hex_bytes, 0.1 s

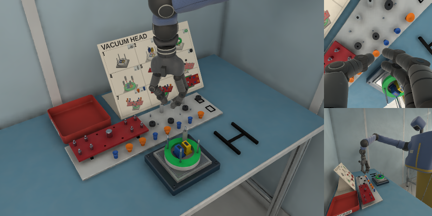R 26 611 808, 6 100 -3, 95 -7 -30, 14, tips 0 -19 177, 15 18 178, -15 18 178. Base. Camera 755, 0 63 78, 100 0 0

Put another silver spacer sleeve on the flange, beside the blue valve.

8E2753896805804818E7B800800800800800800800800800800800800
